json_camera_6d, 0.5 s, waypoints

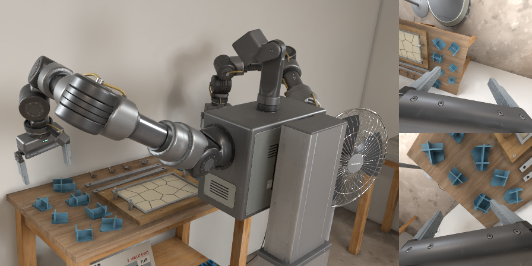R 71 -4 1998, -8 94 33, -97 0 -24, 110. L -407 98 1262, -3 83 55, -73 36 -59, 110. Base. Camera 808, 8 -94 -33
{"right": {"position": [0.071, -0.004, 1.998], "rotation": [0.225, 0.342, -0.912, -0.971, 0.003, -0.239], "gripper": 0.110}, "left": {"position": [-0.407, 0.098, 1.262], "rotation": [0.687, 0.419, -0.594, -0.726, 0.359, -0.587], "gripper": 0.110}, "base": [0.000, 0.000, 0.000]}

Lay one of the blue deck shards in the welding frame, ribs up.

{"right": {"position": [0.071, -0.004, 1.998], "rotation": [0.238, 0.340, -0.910, -0.968, 0.003, -0.252], "gripper": 0.110}, "left": {"position": [-0.377, 0.152, 1.290], "rotation": [0.534, 0.544, -0.647, -0.841, 0.424, -0.337], "gripper": 0.110}, "base": [0.000, 0.000, -0.001]}
